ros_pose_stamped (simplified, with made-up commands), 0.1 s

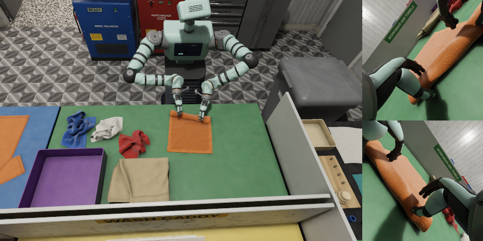R 530 -78 839, 36 -4 -93, 93 5 36, 34, tips 13 17 104, 18 63 105, 4 64 105. L 556 68 821, 27 -3 -96, -93 26 -27, 54, tips 12 -6 105, 18 -72 106, 3 -73 105. Base. Camera 1381 -171 1953, -58 8 -81, 6 100 5
right_pose: {position: {x: 0.5297, y: -0.0785, z: 0.8394}, orientation: {x: 0.680, y: 0.710, z: 0.113, w: 0.146}}
right_gripper: {position: 0.0338}
right_thumb: {thumb_x: 0.0127, thumb_y: 0.0168, thumb_z: 0.1042}
right_index: {index_x: 0.0177, index_y: 0.0625, index_z: 0.1050}
right_middle: {middle_x: 0.0035, middle_y: 0.0639, middle_z: 0.1049}
left_pose: {position: {x: 0.5557, y: 0.0683, z: 0.8214}, orientation: {x: -0.599, y: 0.789, z: -0.094, w: 0.098}}
left_gripper: {position: 0.0537}
left_thumb: {thumb_x: 0.0122, thumb_y: -0.0062, thumb_z: 0.1046}
left_index: {index_x: 0.0178, index_y: -0.0723, index_z: 0.1055}
left_middle: {middle_x: 0.0032, middle_y: -0.0727, middle_z: 0.1054}
base: {forward: 0.0000, left: 0.0000, turn_left: 0.000}

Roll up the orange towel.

right_pose: {position: {x: 0.5257, y: -0.0787, z: 0.8382}, orientation: {x: 0.676, y: 0.707, z: 0.127, w: 0.167}}
right_gripper: {position: 0.0263}
right_thumb: {thumb_x: 0.0127, thumb_y: 0.0197, thumb_z: 0.1042}
right_index: {index_x: 0.0177, index_y: 0.0590, index_z: 0.1050}
right_middle: {middle_x: 0.0036, middle_y: 0.0585, middle_z: 0.1049}
left_pose: {position: {x: 0.5569, y: 0.0684, z: 0.8195}, orientation: {x: -0.598, y: 0.788, z: -0.102, w: 0.108}}
left_gripper: {position: 0.0466}
left_thumb: {thumb_x: 0.0132, thumb_y: -0.0122, thumb_z: 0.1046}
left_index: {index_x: 0.0178, index_y: -0.0694, index_z: 0.1055}
left_middle: {middle_x: 0.0032, middle_y: -0.0702, middle_z: 0.1054}
base: {forward: -0.0001, left: 0.0000, turn_left: 0.000}
